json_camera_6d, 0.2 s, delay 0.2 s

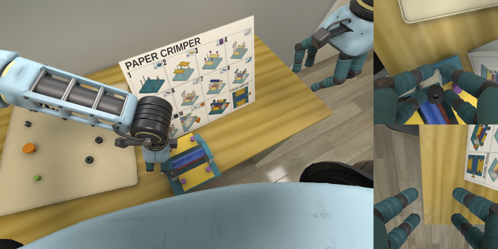R 274 -111 390, 0 45 89, -45 -80 40, 40, tips 19 -28 131, 19 28 131, -19 28 131, -19 -28 132. L -80 93 519, -9 45 89, -3 -89 45, 5, tips 19 12 129, 19 -9 128, -19 -17 131, -19 17 131. Base. Head -13 63. Camera 604, 0 -45 -89
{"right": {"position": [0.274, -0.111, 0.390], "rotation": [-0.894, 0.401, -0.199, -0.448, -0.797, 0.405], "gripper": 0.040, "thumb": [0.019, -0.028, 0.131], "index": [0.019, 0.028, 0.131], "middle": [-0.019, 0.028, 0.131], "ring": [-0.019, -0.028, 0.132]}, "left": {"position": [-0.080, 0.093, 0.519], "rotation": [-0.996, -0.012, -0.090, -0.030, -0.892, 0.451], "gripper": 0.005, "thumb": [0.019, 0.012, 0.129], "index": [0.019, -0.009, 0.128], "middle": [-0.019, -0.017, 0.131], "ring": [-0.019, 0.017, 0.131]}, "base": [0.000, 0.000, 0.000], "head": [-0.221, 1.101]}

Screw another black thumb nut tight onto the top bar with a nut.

{"right": {"position": [0.274, -0.111, 0.390], "rotation": [-0.894, 0.401, -0.199, -0.448, -0.797, 0.405], "gripper": 0.040, "thumb": [0.019, -0.028, 0.131], "index": [0.019, 0.028, 0.131], "middle": [-0.019, 0.028, 0.131], "ring": [-0.019, -0.028, 0.132]}, "left": {"position": [-0.071, 0.078, 0.526], "rotation": [-0.484, -0.815, 0.318, 0.874, -0.433, 0.221], "gripper": 0.000, "thumb": [0.019, 0.011, 0.128], "index": [0.019, -0.007, 0.127], "middle": [-0.019, -0.008, 0.127], "ring": [-0.019, 0.006, 0.127]}, "base": [0.000, 0.000, 0.000], "head": [-0.220, 1.101]}
